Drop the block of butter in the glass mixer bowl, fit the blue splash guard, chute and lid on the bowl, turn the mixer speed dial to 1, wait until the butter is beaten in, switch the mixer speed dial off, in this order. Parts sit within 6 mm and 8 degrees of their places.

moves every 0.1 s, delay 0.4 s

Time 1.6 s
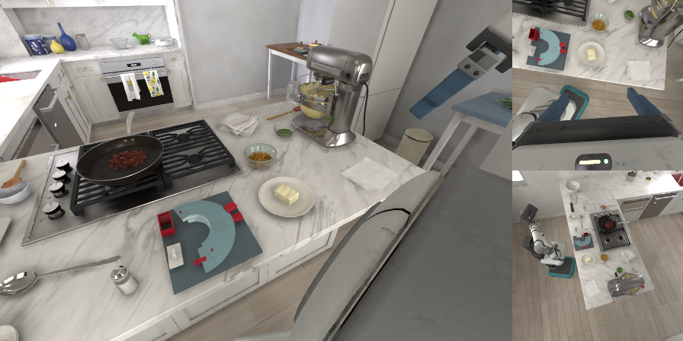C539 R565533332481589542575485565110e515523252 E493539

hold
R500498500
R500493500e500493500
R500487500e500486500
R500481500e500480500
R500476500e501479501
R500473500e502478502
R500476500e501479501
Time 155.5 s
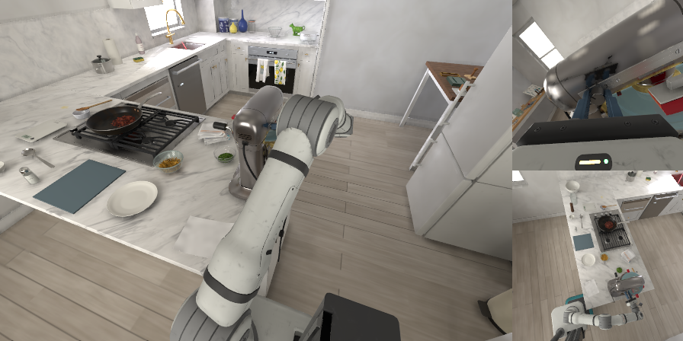C542 R513606424405516526530542586027e522556340 E430542

hold
hold
hold
hold
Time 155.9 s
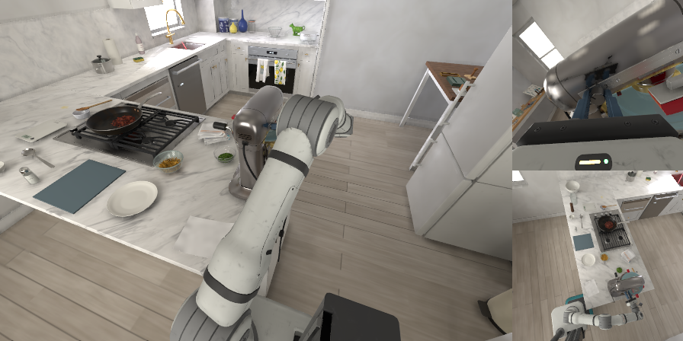C542 R513606424405516526530542586027e522556340 E430542

hold
hold
hold
hold
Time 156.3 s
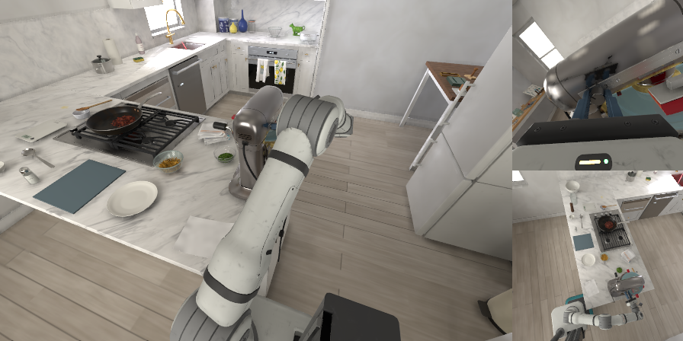C542 R513606424405516526530542586027e522556340 E430542

hold
hold
hold
hold
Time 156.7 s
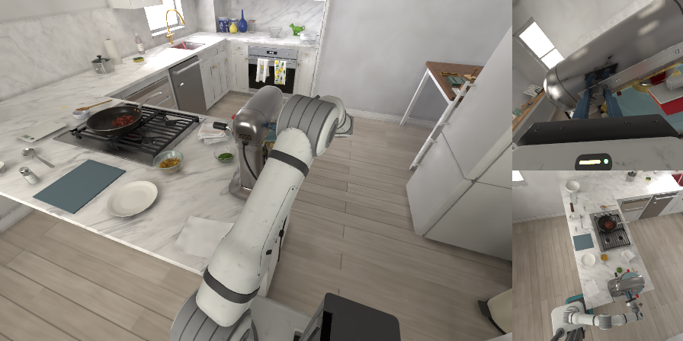C542 R513606424405516526530542586027e522556340 E430542

hold
hold
hold
hold
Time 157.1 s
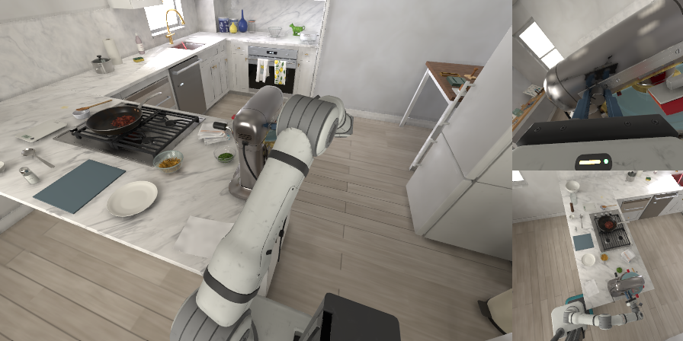C542 R513606424405516526530542586027e522556340 E430542

hold
hold
hold
hold
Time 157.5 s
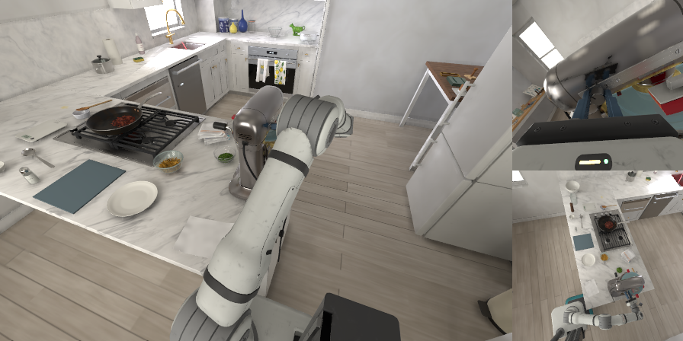C542 R513606424405516526530542586027e522556340 E430542

hold
hold
hold
hold
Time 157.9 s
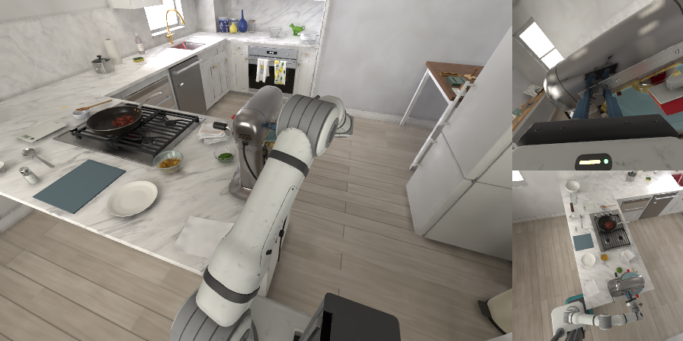C542 R513606424405516526530542586027e522556340 E430542

hold
hold
hold
hold
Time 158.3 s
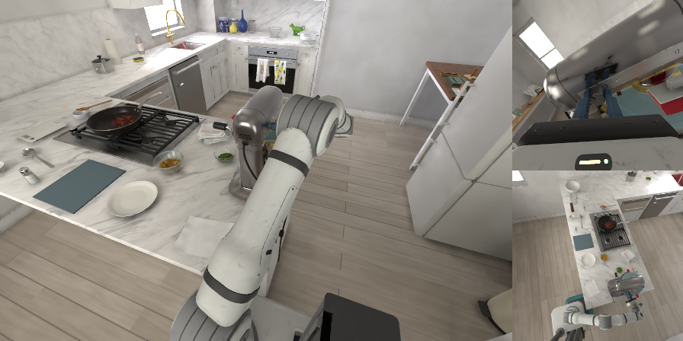C542 R513606424405516526530542586027e522556340 E430542

hold
hold
hold
hold
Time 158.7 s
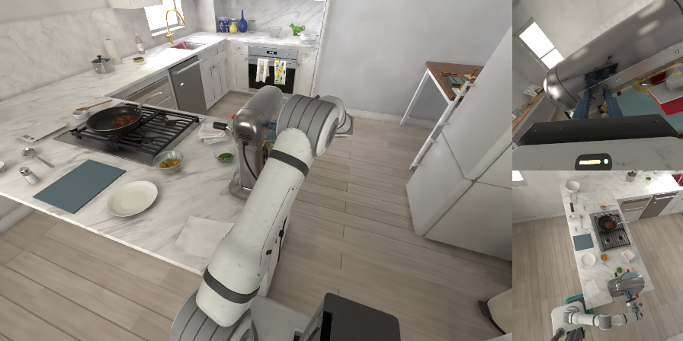C542 R513606424405516526530542586027e522556340 E430542

hold
hold
hold
hold
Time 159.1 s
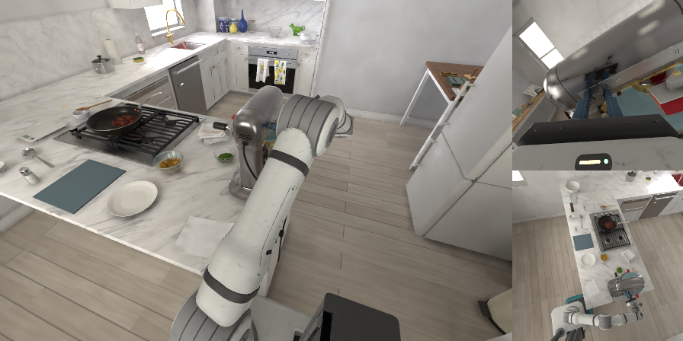C542 R513606424405516526530542586027e522556340 E430542

hold
hold
hold
hold
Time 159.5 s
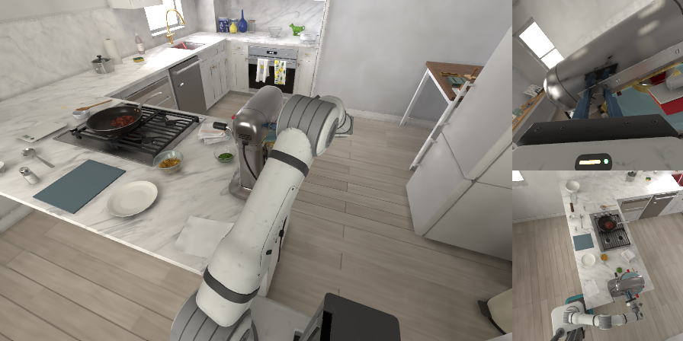C542 R513606424405516526530542586027e522556340 E430542

hold
hold
hold
hold
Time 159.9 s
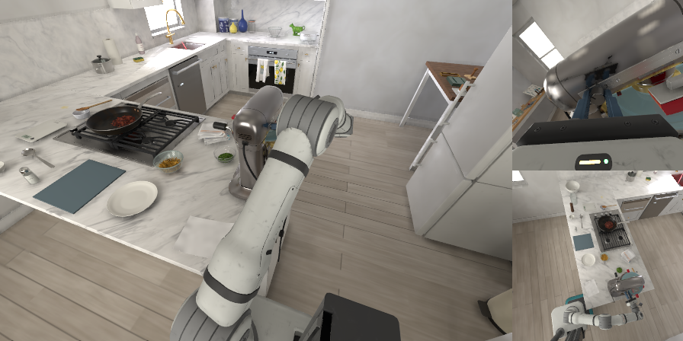C542 R513606424405516526530542586027e522556340 E430542

hold
hold
hold
hold
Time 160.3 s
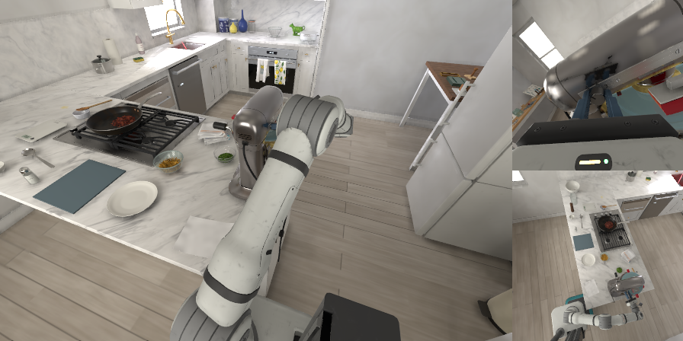C542 R513606424405516526530542586027e522556340 E430542

hold
hold
hold
hold
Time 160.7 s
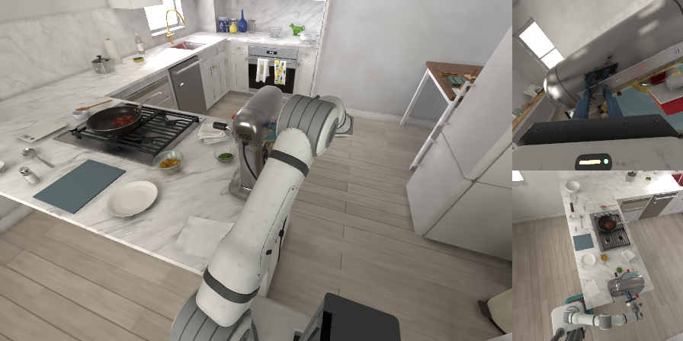C542 R513606424405516526530542586027e522556340 E430542

hold
hold
hold
hold
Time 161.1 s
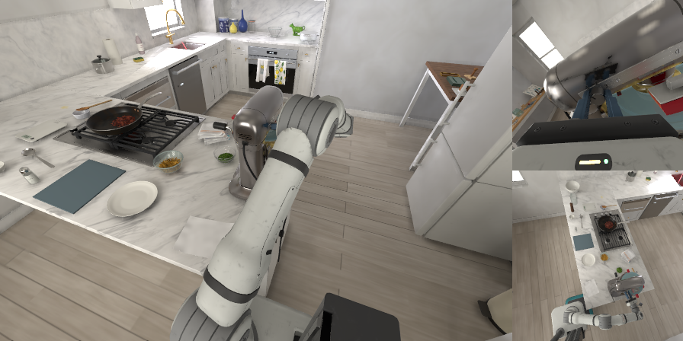C542 R513606424405516526530542586027e522556340 E430542

hold
hold
hold
hold
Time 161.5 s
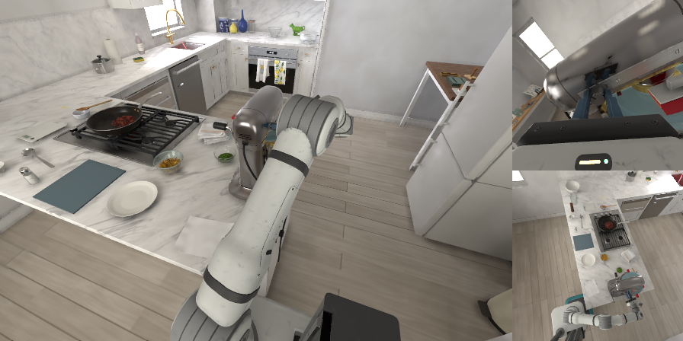C542 R513606424405516526530542586027e522556340 E430542

hold
hold
hold
hold
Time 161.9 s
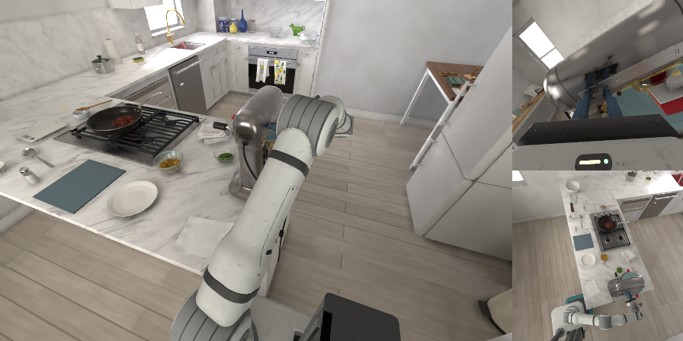C542 R513606424405516526530542586027e522556340 E430542

hold
hold
hold
hold
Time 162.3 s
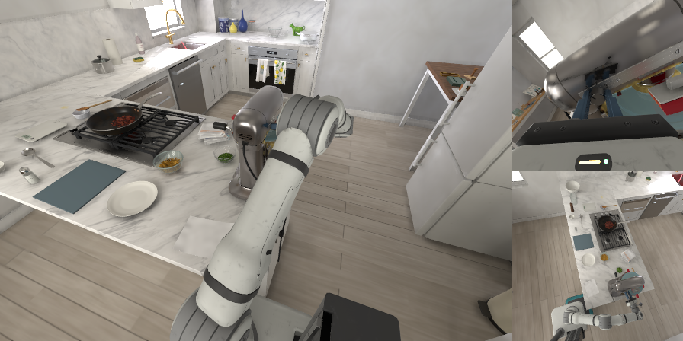C542 R513606424405516526530542586027e522556340 E430542

hold
hold
hold
hold
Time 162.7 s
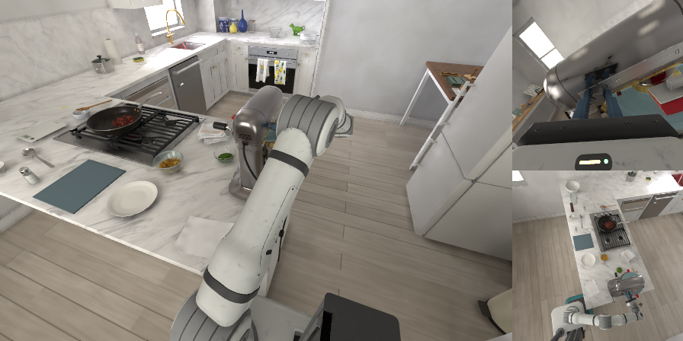C542 R513606424405516526530542586027e522556340 E430542

hold
hold
hold
hold
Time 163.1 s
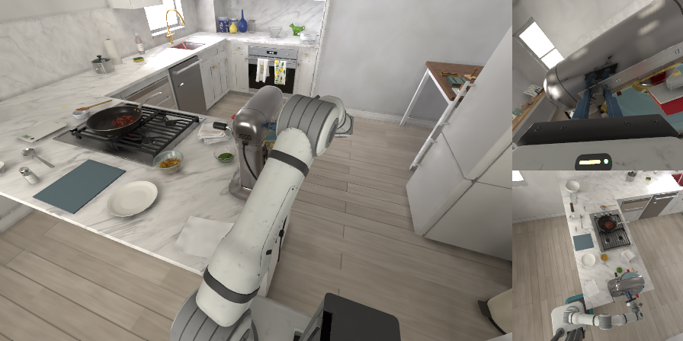C542 R513606424405516526530542586027e522556340 E430542

hold
hold
hold
hold
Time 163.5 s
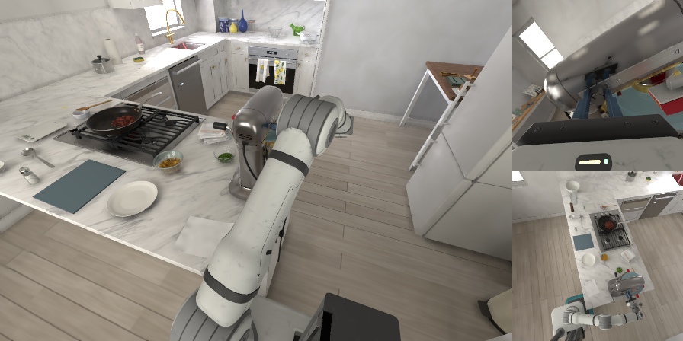C542 R513606424405516526530542586027e522556340 E430542

hold
hold
hold
hold
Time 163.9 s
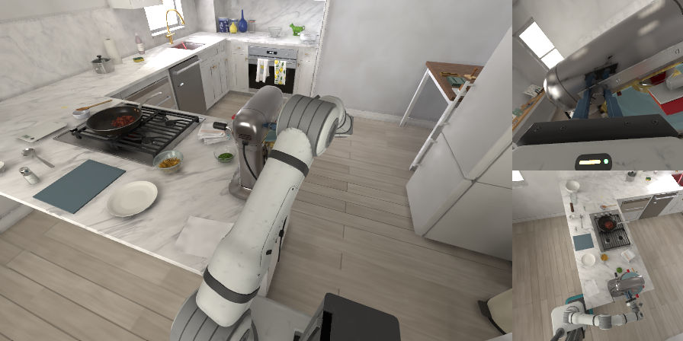C542 R513606424405516526530542586027e522556340 E430542

hold
hold
hold
hold
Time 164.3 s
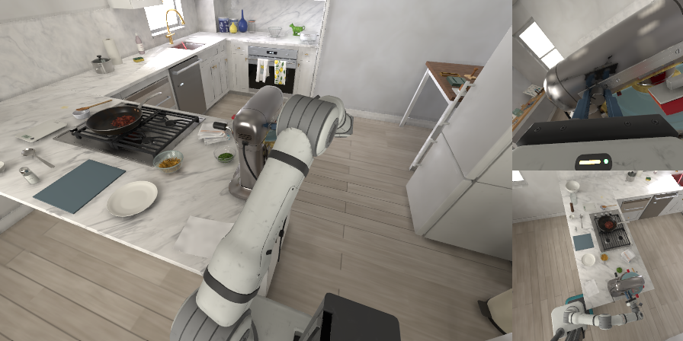C542 R513606424405516526530542586027e522556340 E430542

hold
hold
hold
hold
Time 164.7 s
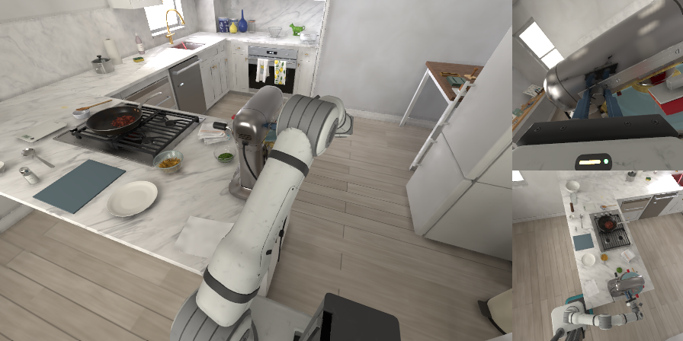C542 R513606424405516526530542586027e522556340 E430542

hold
hold
hold
hold
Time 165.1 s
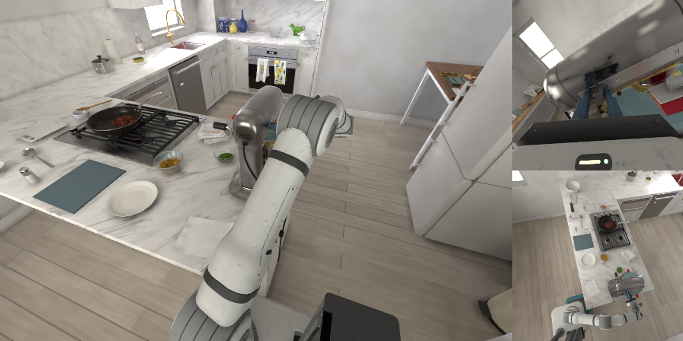C542 R513606424405516526530542586027e522556340 E430542

hold
hold
hold
hold
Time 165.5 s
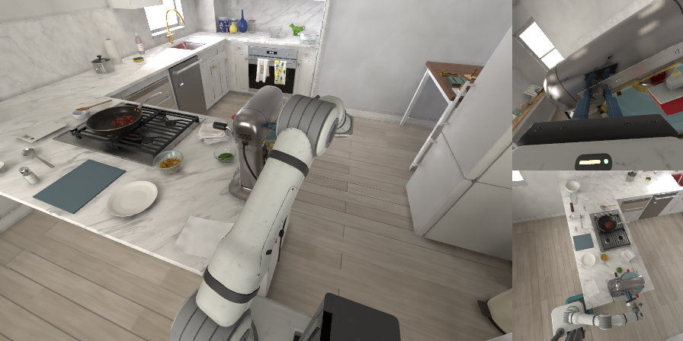C542 R513606424405516526530542586027e522556340 E430542

hold
hold
hold
hold
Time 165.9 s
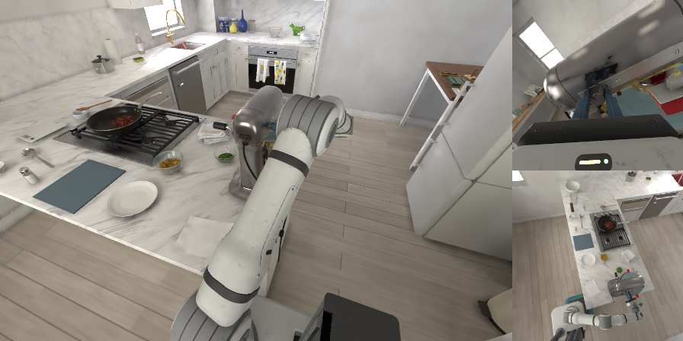C542 R513606424405516526530542586027e522556340 E430542

hold
hold
hold
hold
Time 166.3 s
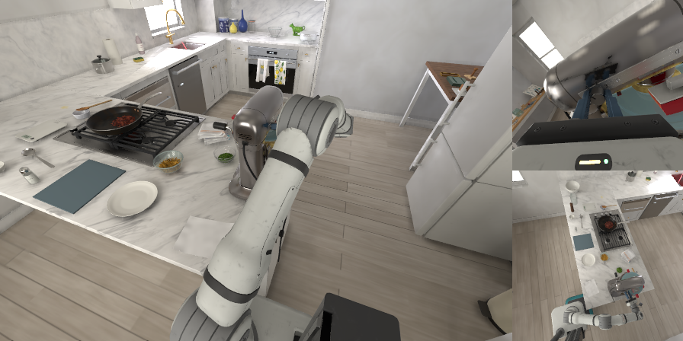C542 R513606424405516526530542586027e522556340 E430542

hold
hold
hold
hold
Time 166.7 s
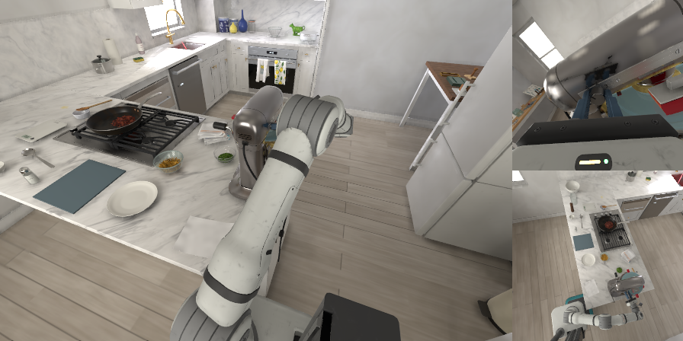C542 R513606424405516526530542586027e522556340 E430542

hold
hold
hold
hold
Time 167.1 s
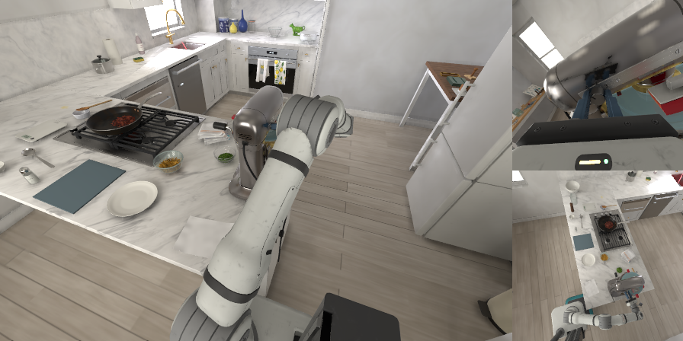C542 R513606424405516526530542586027e522556340 E430542

hold
hold
hold
hold
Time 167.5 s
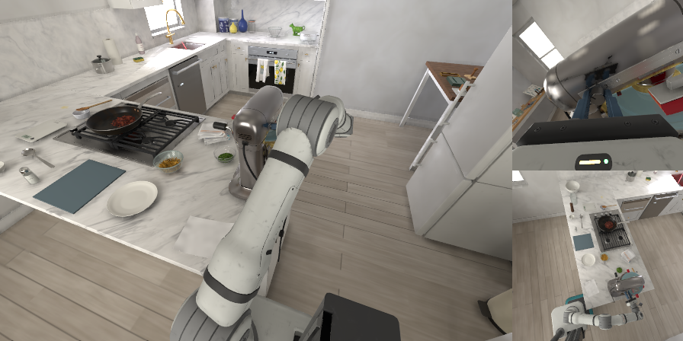C542 R513606424405516526530542586027e522556340 E430542

hold
hold
hold
hold
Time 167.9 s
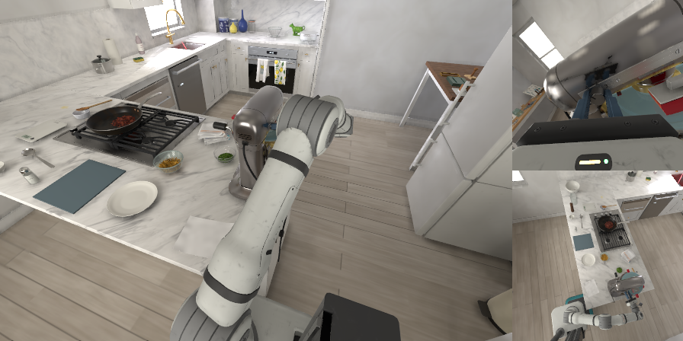C542 R513606424405516526530542586027e522556340 E430542

hold
hold
hold
hold
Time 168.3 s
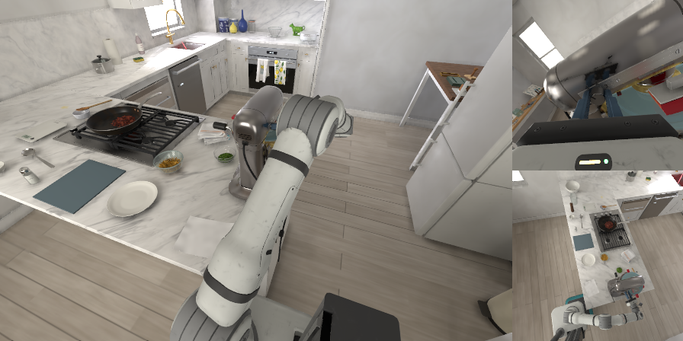C542 R513606424405516526530542586027e522556340 E430542

hold
hold
hold
hold
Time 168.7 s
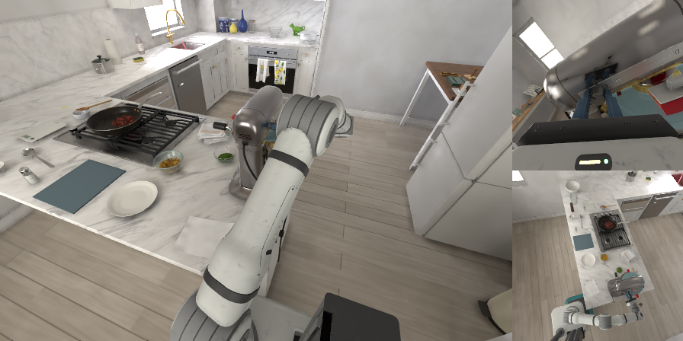C542 R513606424405516526530542586027e522556340 E430542

hold
hold
hold
hold
